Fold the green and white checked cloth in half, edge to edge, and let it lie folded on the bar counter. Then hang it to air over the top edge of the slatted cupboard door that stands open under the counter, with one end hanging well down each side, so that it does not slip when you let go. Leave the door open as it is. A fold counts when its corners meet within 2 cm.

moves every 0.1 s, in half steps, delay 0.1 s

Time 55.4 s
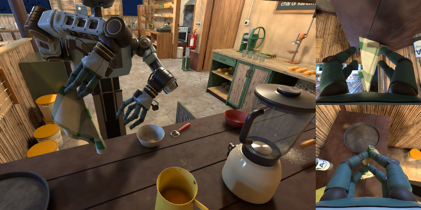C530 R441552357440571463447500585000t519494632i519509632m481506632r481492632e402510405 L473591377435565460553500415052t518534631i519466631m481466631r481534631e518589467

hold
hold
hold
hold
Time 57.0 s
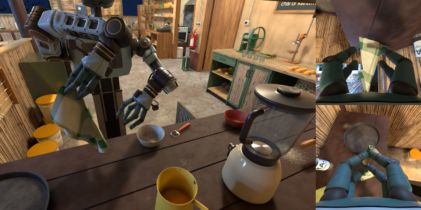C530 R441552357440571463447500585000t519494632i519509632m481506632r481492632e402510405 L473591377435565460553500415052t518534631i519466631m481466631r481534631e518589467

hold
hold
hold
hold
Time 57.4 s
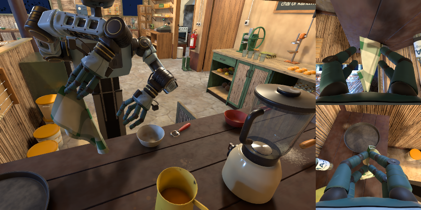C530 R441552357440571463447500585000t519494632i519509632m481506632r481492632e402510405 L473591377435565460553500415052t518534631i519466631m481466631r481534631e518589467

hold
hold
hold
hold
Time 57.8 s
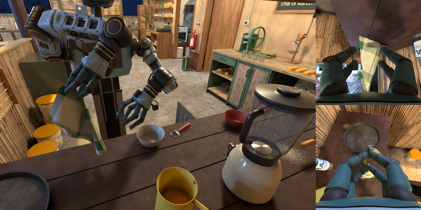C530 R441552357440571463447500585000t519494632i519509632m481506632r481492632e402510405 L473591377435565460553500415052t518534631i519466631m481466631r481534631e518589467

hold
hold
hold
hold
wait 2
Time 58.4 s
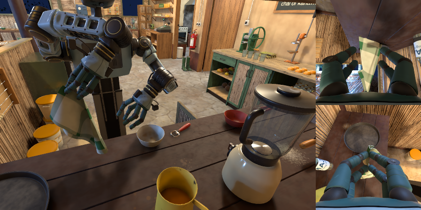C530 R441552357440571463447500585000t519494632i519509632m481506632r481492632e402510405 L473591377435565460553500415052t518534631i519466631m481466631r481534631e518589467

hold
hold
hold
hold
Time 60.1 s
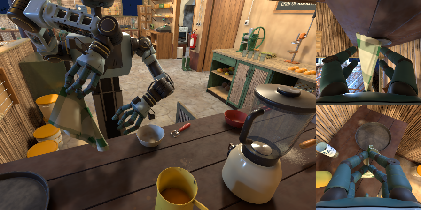C530 R441552357457571444421500561000t519494632i519508632m481506632r481492632e390501405 L468595373426552457550500414052t518534631i519466631m481466631r481534631e514593468

R496498505500464500500 L482514489492502514500
R496498505502472499500 L486510492494502510500
R497498502502480499500 L490506494495502507500
hold
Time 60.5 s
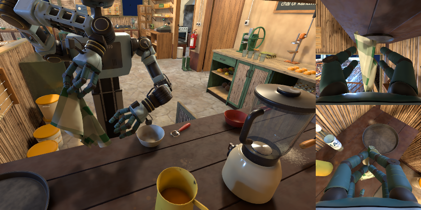C530 R440552357469571436410500543000t519493632i519508632m481506632r481492632e383499404 L465597370421544457549500413052t518534631i519466631m481466631r481534631e511595468

L497502499
hold
hold
hold
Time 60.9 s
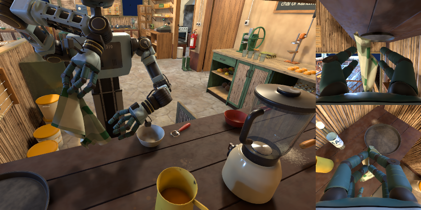C530 R440552357472571435408500539000t519493632i519508632m481506632r481492632e381499404 L464597370421542456548500412052t518534631i519466631m481466631r481534631e510595468

hold
hold
hold
hold
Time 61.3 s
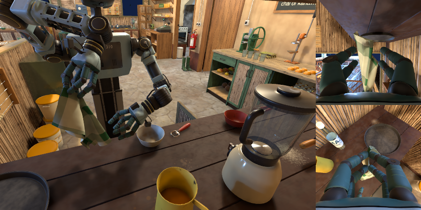C530 R440552357472571436408500539000t519493632i519508632m481506632r481492632e381499404 L464597370421542456548500412052t518534631i519466631m481466631r481534631e510595468

hold
hold
hold
hold
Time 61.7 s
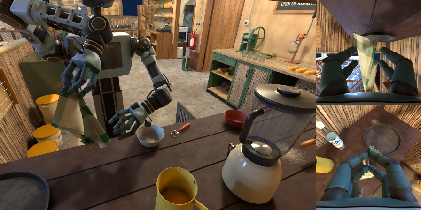C530 R440552357472571436408500539000t519493632i519508632m481506632r481492632e381499404 L464597370421542456548500412052t518534631i519466631m481466631r481534631e510595468

hold
hold
hold
hold
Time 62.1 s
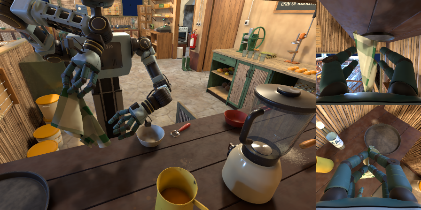C530 R440552357472571436408500539000t519493632i519508632m481506632r481492632e381499404 L464597370421542456548500412052t518534631i519466631m481466631r481534631e510595468

hold
hold
hold
hold
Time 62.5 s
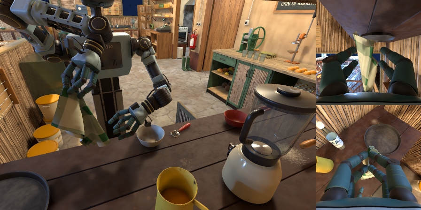C530 R440552357472571436408500539000t519493632i519508632m481506632r481492632e381499404 L464597370421542456548500412052t518534631i519466631m481466631r481534631e510595468

hold
hold
hold
hold
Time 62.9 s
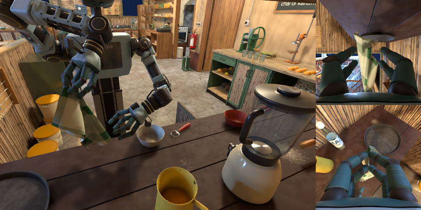C530 R440552357472571436408500539000t519493632i519508632m481506632r481492632e381499404 L464597370421542456548500412052t518534631i519466631m481466631r481534631e510595468

hold
hold
hold
hold
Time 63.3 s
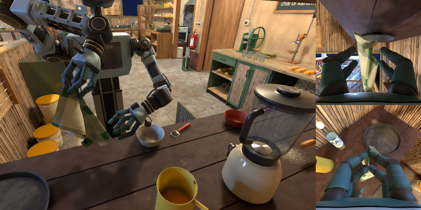C530 R440552357472571436408500539000t519493632i519508632m481506632r481492632e381499404 L464597370421542456548500412052t518534631i519466631m481466631r481534631e510595468

hold
hold
hold
hold
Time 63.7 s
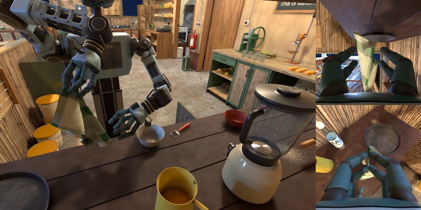C530 R440552357472571436408500539000t519493632i519508632m481506632r481492632e381499404 L464597370421542456548500412052t518534631i519466631m481466631r481534631e510595468

hold
hold
hold
hold
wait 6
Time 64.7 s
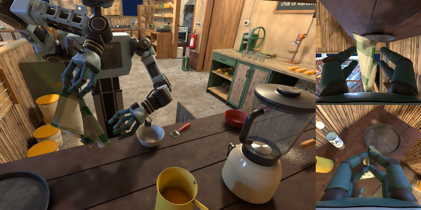C530 R440552357472571436408500539000t519493632i519508632m481506632r481492632e381499404 L464597370421542456548500412052t518534631i519466631m481466631r481534631e510595468

hold
hold
hold
hold
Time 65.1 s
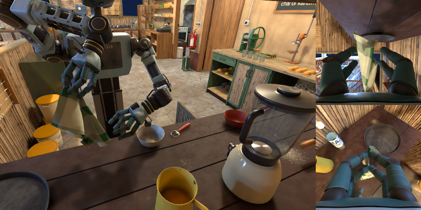C530 R440552357472571436408500539000t519493632i519508632m481506632r481492632e381499404 L464597370421542456548500412052t518534631i519466631m481466631r481534631e510595468

hold
hold
hold
hold
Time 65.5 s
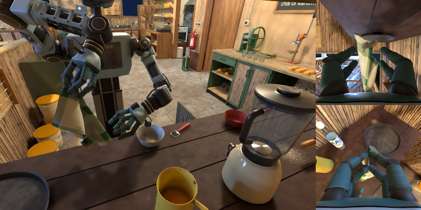C530 R440552357472571436408500539000t519493632i519508632m481506632r481492632e381499404 L464597370421542456548500412052t518534631i519466631m481466631r481534631e510595468

hold
hold
hold
hold
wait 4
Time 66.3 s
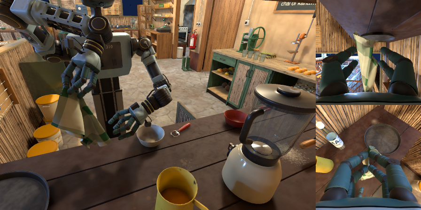C530 R440552357472571436408500539000t519493632i519508632m481506632r481492632e381499404 L464597370421542456548500412052t518534631i519466631m481466631r481534631e510595468

hold
hold
hold
hold
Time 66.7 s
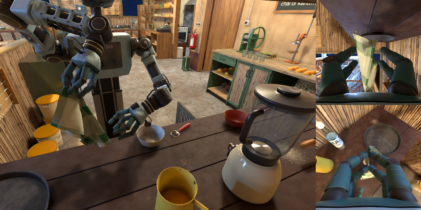C530 R440552357472571436408500539000t519493632i519508632m481506632r481492632e381499404 L464597370421542456548500412052t518534631i519466631m481466631r481534631e510595468

hold
hold
hold
hold
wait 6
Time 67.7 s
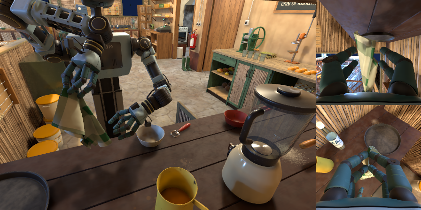C530 R440552357472571436408500539000t519493632i519508632m481506632r481492632e381499404 L464597370421542456548500412052t518534631i519466631m481466631r481534631e510595468

hold
hold
hold
hold
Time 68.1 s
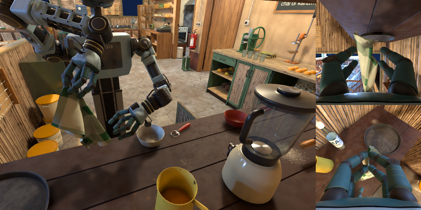C530 R440552357472571436408500539000t519493632i519508632m481506632r481492632e381499404 L464597370421542456548500412052t518534631i519466631m481466631r481534631e510595468

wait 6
L490502499
L481506495
L469510490
L462512485
L458514482
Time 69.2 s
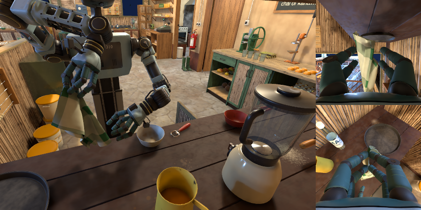C530 R440552357472571436408500539000t519493632i519508632m481506632r481492632e381499404 L461599369420542456548500412052t518534631i519466631m481466631r481534631e508596466

L458514482
L465512487
L473508492
L485504497
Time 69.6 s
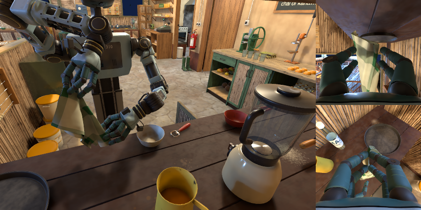C530 R440552357472571436408500539000t519493632i519508632m481506632r481492632e381499404 L455601366420542457548500412052t518534631i519466631m481466631r481534631e505596464

L493502499
hold
hold
hold
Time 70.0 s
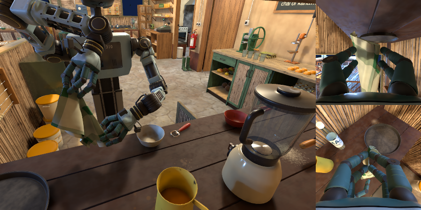C530 R440552357472571436408500539000t519493632i519508632m481506632r481492632e381499404 L453602365421542456548500412052t518534631i519466631m481466631r481534631e504596464

hold
hold
hold
hold
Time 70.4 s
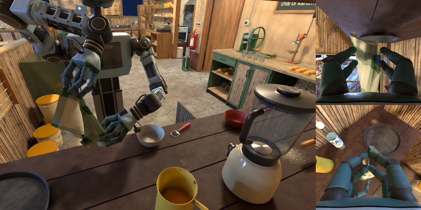C530 R440552357472571436408500539000t519493632i519508632m481506632r481492632e381499404 L453602365421542456548500412052t518534631i519466631m481466631r481534631e504596464

R499500503498500501500
hold
hold
hold
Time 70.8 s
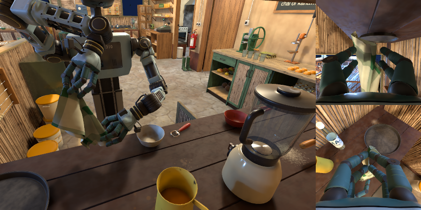C530 R440552357472571435408500539000t519493632i519508632m481506632r481492632e381499404 L453602365421542456548500412052t518534631i519466631m481466631r481534631e504596464

hold
hold
Lt500495500i500505500m500505500r500495500
hold
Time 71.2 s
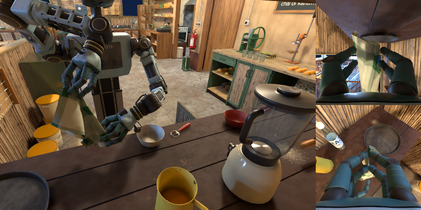C530 R440552357472571435408500539000t519493632i519508632m481506632r481492632e381499404 L453602365421542456548500412052t518534631i519466631m481466631r481534631e504596464

Lt500495500i500505500m500505500r500495500
Lt500495500i500505500m500505500r500495500
Lt500495500i500505500m500506500r500495500
Lt500495500i500505500r500495500
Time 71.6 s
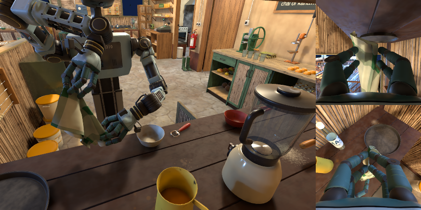C530 R440552357472571435408500539000t519493632i519508632m481506632r481492632e381499404 L453602365421542456548500412041t518528631i519471631m481471631r481529631e504596464

Lt500495500i500505500m500506500r500495500
Lt500495500i500505500m500506500r500495500
Lt500495500i500505500m500506500r500495500
Lt500495500i500505500m500506500r500495500
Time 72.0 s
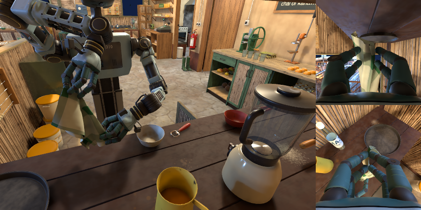C530 R440552357472571435408500539000t519493632i519508632m481506632r481492632e381499404 L453602365421542456548500412028t518521631i519477631m481478631r481523631e504596464

Lt500495500i500505500m500506500r500495500
Lt500495500i500505500m500506500r500495500
Lt500495500i500505500m500506500r500495500
Lt500495500i500505500m500506500r500495500
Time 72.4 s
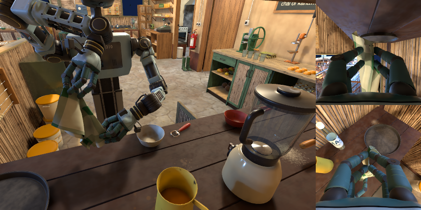C530 R440552357472571435408500539000t519493632i519508632m481506632r481492632e381499404 L453602365421542456548500412016t518515631i519483631m481485631r481517631e504596464

Lt500495500i500505500m500506500r500495500
Lt500495500i500505500m500506500r500495500
Lt500495500i500505500m500506500r500495500
Lt500495500i500505500m500506500r500495500
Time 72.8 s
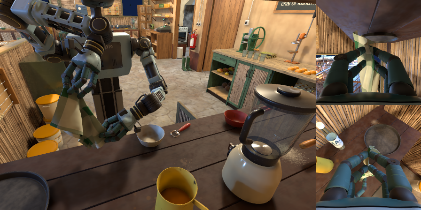C530 R440552357472571435408500539000t519493632i519508632m481506632r481492632e381499404 L453602365421542456548500412005t518509631i519488631m481491631r481512631e504596464

Lt500495500i500505500m500506500r500495500
Lt500494500i500505500m500506499r500494500
Lt500493499i500506499r500493499
Lt500495499i500505499r500492499
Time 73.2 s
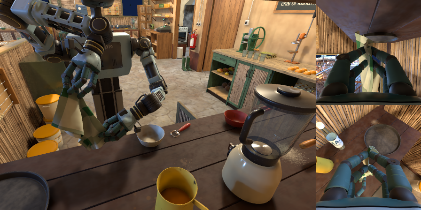C530 R440552357472571435408500539000t519493632i519508632m481506632r481492632e381499404 L453602365421542456548500412000t518506632i519490632m481494633r481510632e504596464

Lt500489495i500516493m500517492r500484493
Lt500477486i500533480m500534478r500468479
Lt500468476i500545463m500546460r500456462
Lt500467475i500546461m500547458r500455460
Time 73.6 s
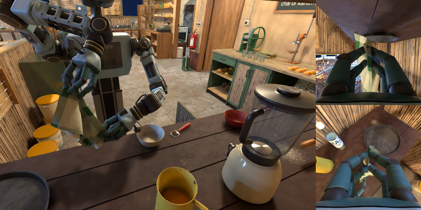C530 R440552357472571435408500539000t519493632i519508632m481506632r481492632e381499404 L453602365421542456548500412000t518505633i519490632m481493633r481508633e504596464

hold
Li500545462
hold
hold
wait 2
